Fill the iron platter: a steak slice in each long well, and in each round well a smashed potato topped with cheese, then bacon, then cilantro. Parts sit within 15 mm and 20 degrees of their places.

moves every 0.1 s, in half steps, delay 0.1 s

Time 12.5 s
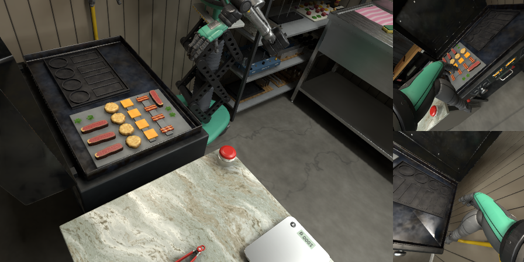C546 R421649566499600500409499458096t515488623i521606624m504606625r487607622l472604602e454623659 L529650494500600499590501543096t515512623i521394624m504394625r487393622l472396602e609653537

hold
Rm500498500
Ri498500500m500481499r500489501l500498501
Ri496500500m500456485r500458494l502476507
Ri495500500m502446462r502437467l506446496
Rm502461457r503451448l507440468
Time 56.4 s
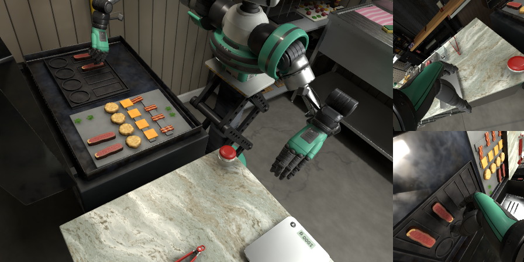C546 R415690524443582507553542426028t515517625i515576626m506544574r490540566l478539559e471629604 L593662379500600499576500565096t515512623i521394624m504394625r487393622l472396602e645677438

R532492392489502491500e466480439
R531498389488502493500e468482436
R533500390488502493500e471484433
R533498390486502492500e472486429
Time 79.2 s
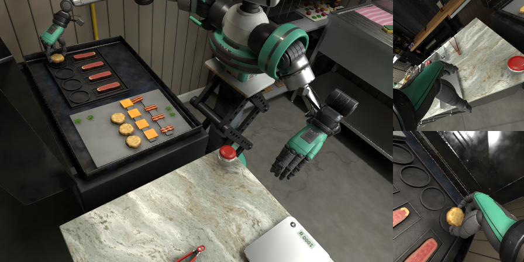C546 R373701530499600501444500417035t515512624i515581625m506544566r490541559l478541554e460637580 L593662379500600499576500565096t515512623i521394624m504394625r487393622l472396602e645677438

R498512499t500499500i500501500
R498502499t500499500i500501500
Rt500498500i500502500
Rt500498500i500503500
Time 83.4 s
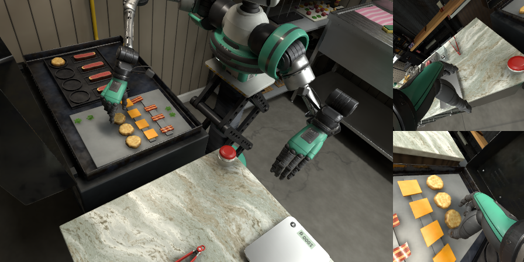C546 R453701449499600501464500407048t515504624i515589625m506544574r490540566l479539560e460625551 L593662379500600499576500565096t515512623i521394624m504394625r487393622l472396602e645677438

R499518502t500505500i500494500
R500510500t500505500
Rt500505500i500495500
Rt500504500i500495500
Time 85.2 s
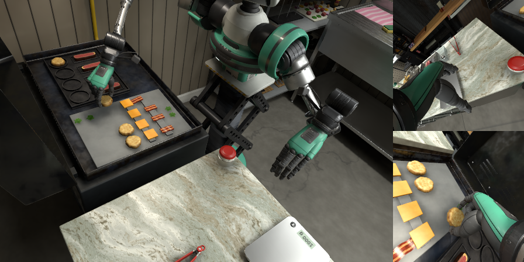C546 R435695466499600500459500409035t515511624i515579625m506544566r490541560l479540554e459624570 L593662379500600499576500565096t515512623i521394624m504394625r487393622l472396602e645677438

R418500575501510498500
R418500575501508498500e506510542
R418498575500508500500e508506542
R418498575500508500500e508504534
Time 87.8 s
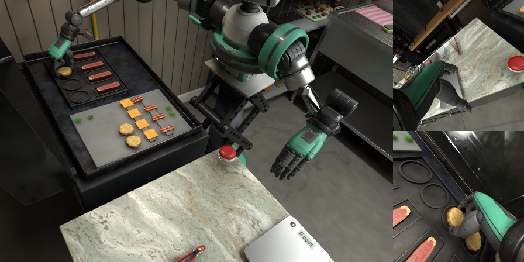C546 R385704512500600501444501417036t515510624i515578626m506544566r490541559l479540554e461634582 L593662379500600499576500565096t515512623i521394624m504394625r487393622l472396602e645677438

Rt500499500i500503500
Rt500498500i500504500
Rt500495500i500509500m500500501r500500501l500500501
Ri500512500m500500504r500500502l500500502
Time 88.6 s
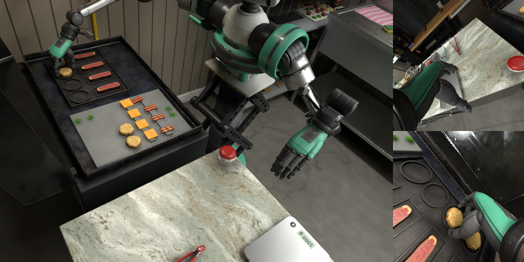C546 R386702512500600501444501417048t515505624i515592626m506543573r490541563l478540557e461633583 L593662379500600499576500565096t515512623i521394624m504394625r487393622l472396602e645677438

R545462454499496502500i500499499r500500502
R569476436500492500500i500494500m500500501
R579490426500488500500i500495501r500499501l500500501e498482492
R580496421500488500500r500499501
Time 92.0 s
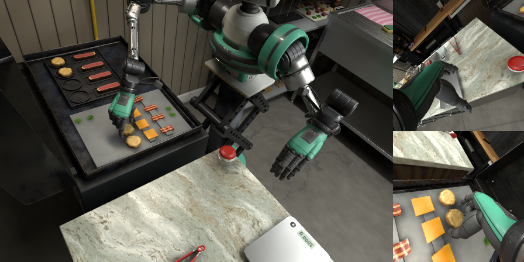C546 R463704436499600501473500404043t515507624i515587625m506543574r490540566l479539560e463626538 L593662379500600499576500565096t515512623i521394624m504394625r487393622l472396602e645677437

Rt500505500i500495500
Rt500505500i500495500
Ri500495500
Rt500504500i500495500
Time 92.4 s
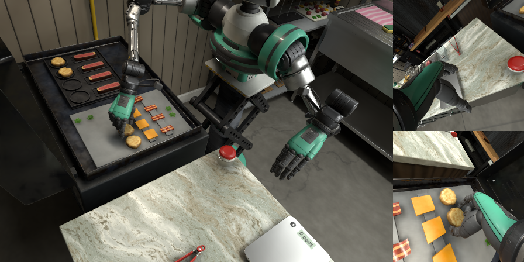C546 R463704436499600500473500404035t515512624i515581626m506543574r490540566l479539560e463626538 L593662379500600499576500565096t515512623i521394624m504394625r487393622l472396602e645677437

Rt500502500i500497500r500500499
Rt500505500i500495500m500500497r500500497l500500498
hold
R496486502t501506500i501494500m500500497r500500497l501500497
R494460506m500500497r500500497
R475448523500504500500i500494499m500500497r500500497l501501498e495470529
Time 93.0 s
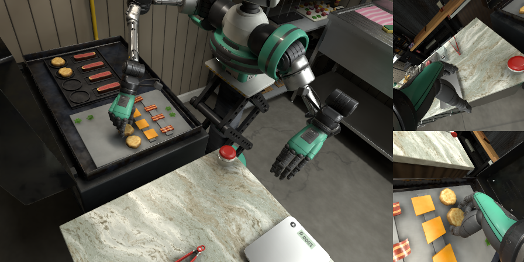C546 R463703436499600500473500404035t515513624i515581626m506543571r490540563l479539557e463625539 L593662379500600499576500565096t515512623i521394624m504394625r487393622l472396602e645677437

R447456548500508500500m500500497l500501498e488476553
R423474571500512500500e485486567
R413490579500514500500m500501498r500501498l500501498e485498574
R410496580500514500500e489502572
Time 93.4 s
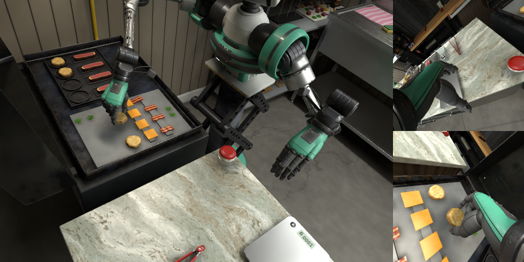C546 R452695446499600500467500406035t515513625i515580625m506544567r490540560l479540554e460621552 L593662379500600500576500565096t515512623i521394624m504394625r487393622l472396602e645677438

R411498578501514498500e493504569
R413500579501512498500e496506564
R414500578500512500500
R412496577500514500500t499506499r500501500
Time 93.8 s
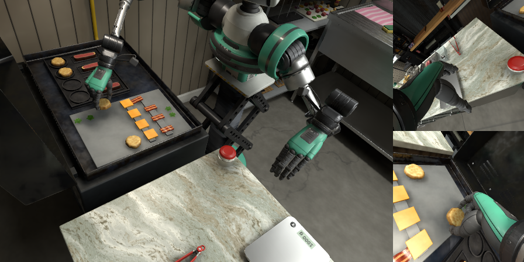C546 R434695462500600500459500409035t515513625i515580625m506545566r490541559l479541553e459623565 L593662379500600500576500565096t515512623i521394624m504394625r487393622l472396602e645677437

R411498578502514501500
R410500580502514501500e504510546
R413500579500514500500e506508542
R413500579500514500500e505506535
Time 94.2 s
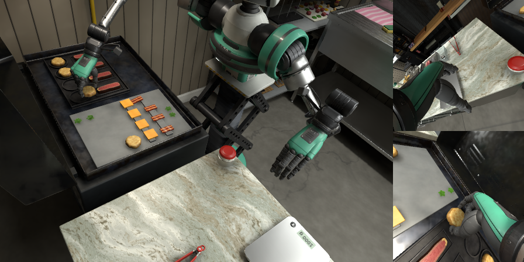C546 R416695478499600501450500413035t514513624i515580625m506545566r490542559l479541553e460625575 L593662379500600499576500565096t515512623i521394624m504394625r487393622l472396602e645677437

R412500577500512500500
R424514569502508501500
R442528550
R467534530
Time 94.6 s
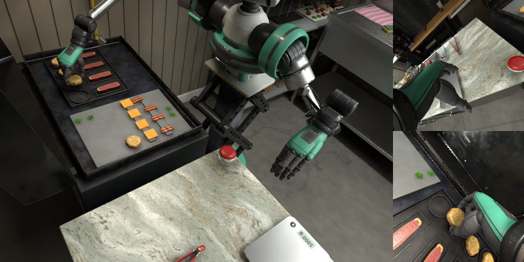C546 R400697492500600501444501417035t514513624i515580625m506545566r490542559l479541553e460628579 L593662379500600499576500565096t515512623i521394624m504394625r487393622l472396602e645677438

R486520513
hold
hold
hold
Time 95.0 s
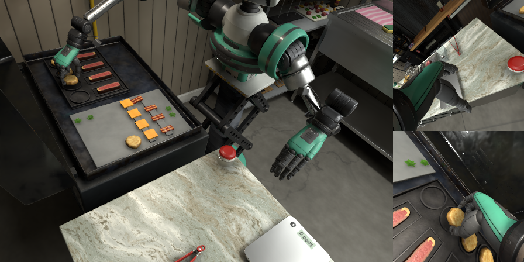C546 R397700495500600501444501417035t514513624i515580625m506545566r490542559l479541553e460630579 L593662379500600499576500565096t515512623i521394624m504394625r487393622l472396602e645677438

hold
hold
hold
R501512498
R501524498t501505500i501496500
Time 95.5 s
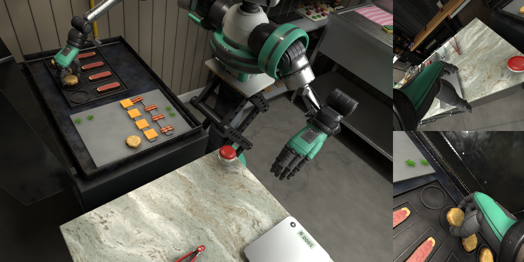C546 R397701495499600501444501417035t514513624i515580625m506545566r490542559l479541553e460630579 L593662379500600499576500565096t515512623i521394624m504394625r487393622l472396602e645677438

R500522500t500502500i500499500
R498510499498502499500t500499500i500501500
Rt500499500i500501500
R500500500500500500500t500498500i500502500
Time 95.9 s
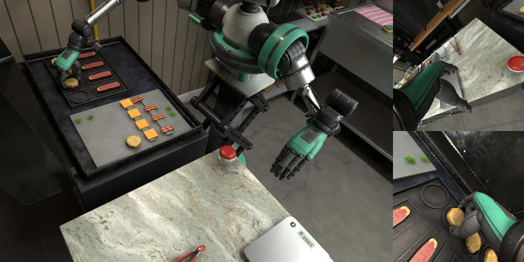C546 R397704495500600500443500418037t514512624i515582625m506545566r490542559l479541553e460631578 L593662379500600499576500565096t515512623i521394624m504394625r487393622l472396602e645677438

Rt500497500i500502500
Rt500494500i500505500m500500501r500500501l500500501
Ri500505500m500499504r500500502l500499503
Ri500504500m500499505r500500503l500499504
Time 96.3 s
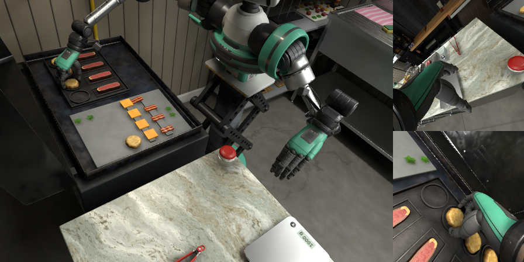C546 R397704495500600501444501417044t514507624i515587625m506544568r490542560l478541554e460631578 L593662379500600499576500565096t515512623i521394624m504394625r487393622l472396602e645677438

R504488498t500498500i500503500m500500505r499500503l500499504
R510466490t500498500m500500504l501499503
R528454475r500500502l500500502e500476500
R555462448500498500500r500500502l500500501e500470491
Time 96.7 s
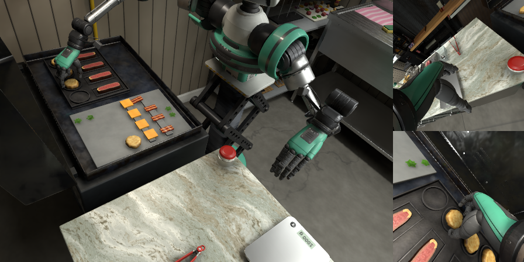C546 R399699493500600501444500417047t515504624i515589625m506544573r490542563l479539559e460629578 L593662379500600499576500565096t515512623i521394624m504394625r487393622l472396602e645677438

R576480428500494500500m500500501e496476475
R584492417500494500500r500499501e497478466
R585500415500494500500
R587500416500494500500r500499501
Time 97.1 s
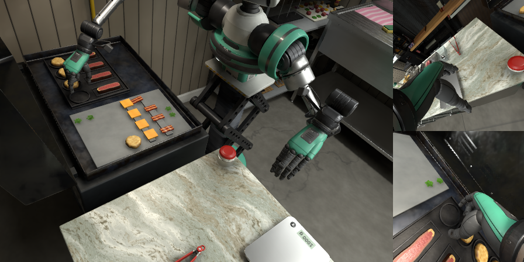C546 R415696477499600500447500415048t514504624i515589625m506544574r490541565l478539559e459624572 L593662379500600499576500565096t515512623i521394624m504394625r487393622l472396602e645677438

R586502418500494500500
R585500420500494500500e499488442
R584500417500494500500e502488436
R584498417500494500500e505488431
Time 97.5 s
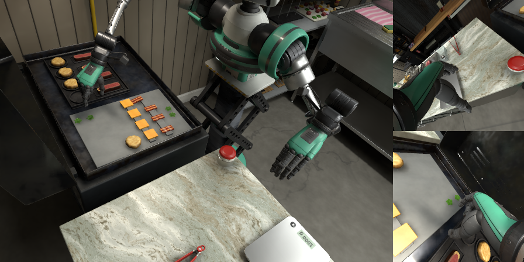C546 R432697461499600501450500413048t514504624i515589625m506544574r490540566l478539559e459622561 L593662379500600499576500565096t515512623i521394624m504394625r487393622l472396602e645677438

R587498416500494500500e508490429
R586498418500494500500e512492426
R586500418498494499500e515500426
R584500417498494499500e519502426
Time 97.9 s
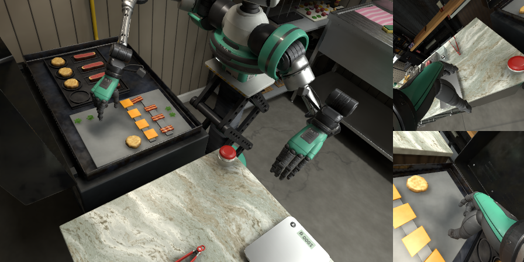C546 R449696444499600501454500411048t514504624i515589625m506544574r490540566l478539559e461621546 L593662379500600499576500565096t515512623i521394624m504394625r487393622l472396602e645677437

R584498417e525504420
R584500417500496500500e531504417
R580502424e534506425
R566510436e532510435
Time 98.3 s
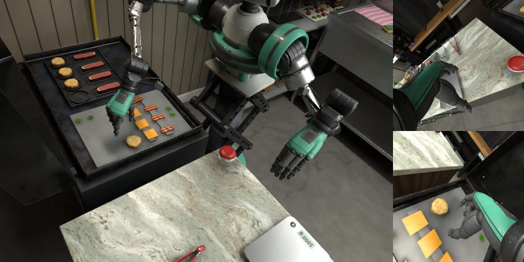C546 R466697427499600501456500410048t514504624i515589625m506544574r490540566l478539559e467622530 L593662379500600499576500565096t515512623i521394624m504394625r487393622l472396602e645677437

R545510457e524508458
R521508480
R505500496
hold
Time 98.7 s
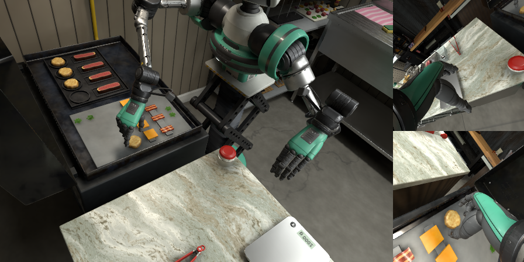C546 R472698421499600500456500410048t514504624i515589625m506544574r490540566l478539559e471623524 L593662379500600499576500565096t515512623i521394624m504394625r487393622l472396602e645677437

hold
hold
hold
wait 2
R499510502500498500500
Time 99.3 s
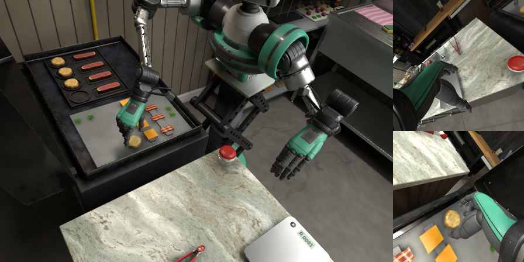C546 R472698422499600500456500410048t514504624i515589625m506544574r490540566l478539559e471623524 L593662379500600499576500565096t515512623i521394624m504394625r487393622l472396602e645677437

R499520502
R497526501
R498522499t500503500i500497500
R500518500t500506500i500495500
